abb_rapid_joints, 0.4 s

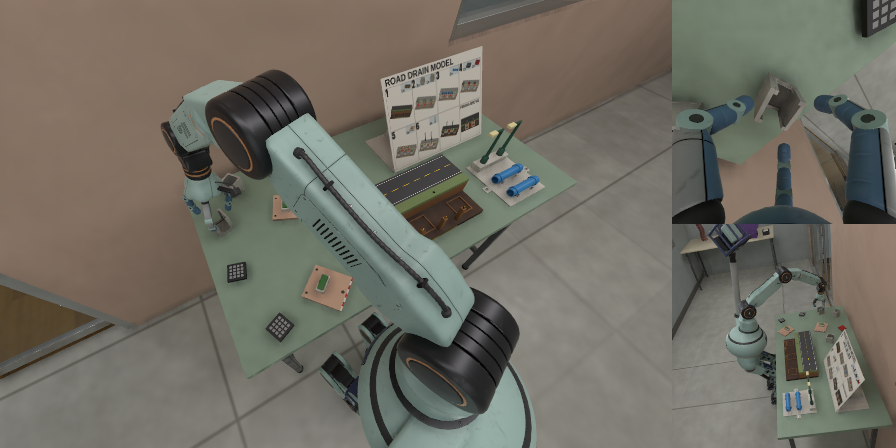R joints -6 46 70 11 55 -93, 591 114 74, -1 18 -98, -5 98 18, 77, tips 0 -46 146, 40 23 146, -41 23 146. Torso joints 220. Base. Camera 26 162 704, 40 -37 -84, -68 -73 0
MoveAbsJ [-6.4,46.0,69.7,11.1,54.6,-93.0], vmax, fine, tool0;
g_MoveTo 77.1;
Set_thumb [0.0,-46.4,146.4];
Set_index [40.3,23.1,146.5];
Set_middle [-40.6,23.5,146.5];
Set_torso [219.7];
Set_base [0.0,0.0,0.0];

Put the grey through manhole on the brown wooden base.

MoveAbsJ [-6.4,48.1,70.0,11.4,52.1,-93.7], vmax, fine, tool0;
g_MoveTo 77.4;
Set_thumb [0.0,-46.5,146.4];
Set_index [40.5,23.3,146.5];
Set_middle [-41.1,23.3,146.5];
